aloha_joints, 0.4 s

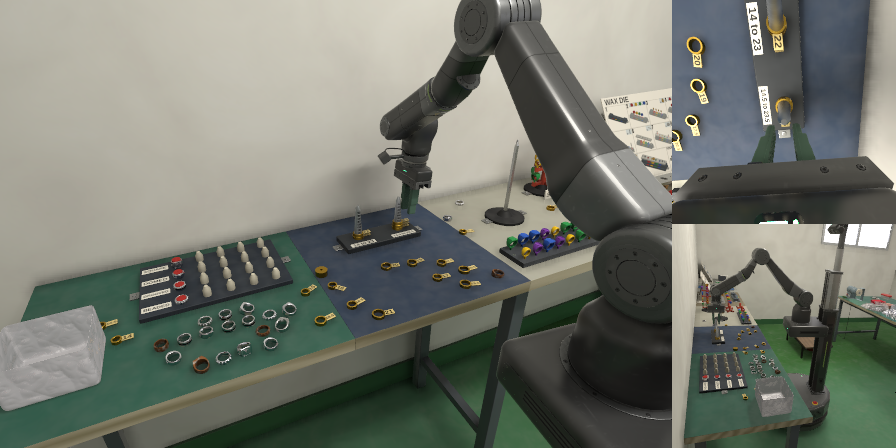R joints -9 58 63 5 58 90, 681 52 876, -1 8 -100, 99 11 0, 24. Torso joints 485. Base. Camera -235 500 1358, 86 -23 -47, -27 -96 -3
[-0.160, 1.014, 1.103, 0.094, 1.017, 1.566, 0.22, 0.485, 0.000, 0.000, 0.000]

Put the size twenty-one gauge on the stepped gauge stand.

[-0.182, 0.834, 1.198, 0.098, 1.103, 1.604, 0.22, 0.485, 0.000, 0.000, 0.000]
